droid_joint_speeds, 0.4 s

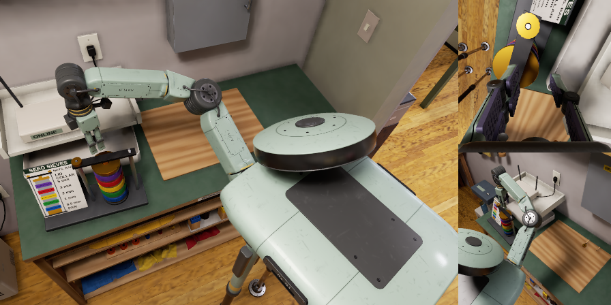R joints 9 124 -81 74 -59 106 161, 659 304 1111, 0 0 -100, 100 2 0, 42. Torso joints 618. Base. Camera -50 462 1975, 40 -44 -80, -64 -76 11

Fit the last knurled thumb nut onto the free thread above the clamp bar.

[0.68, -0.16, 0.27, 0.52, -0.08, -0.02, -0.56, 0.65, 0.000, 0.000, 0.000, 0.000]
